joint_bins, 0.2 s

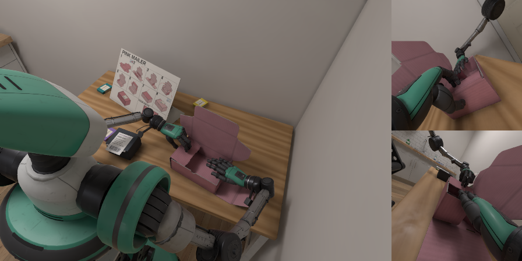R joints 8 41 1 67 107 -89 -91, 393 -335 11, 1 49 -87, 32 83 47, 28, tips 49 105 74, 27 143 97, 5 153 102, -18 145 97, -40 125 82. L joints 47 15 -60 68 113 -53 -81, 452 -126 74, -5 -55 -84, 8 83 -55, 39, tips 15 -18 124, 24 -71 125, 7 -73 125, -10 -40 63, -21 -39 56. Torso joints 356. Base. Camera -160 -376 937, 64 20 -74, 37 -93 6

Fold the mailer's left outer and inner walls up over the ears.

128 128 128 128 128 128 128 76 128 128 129 128 128 128 128 128 128 128 128 128 128 125 131 128 128 128 128 128 128 128 64 128 128 128 128 128 128 128 128 128 128 128 128 128 128 128 128 128 128 128
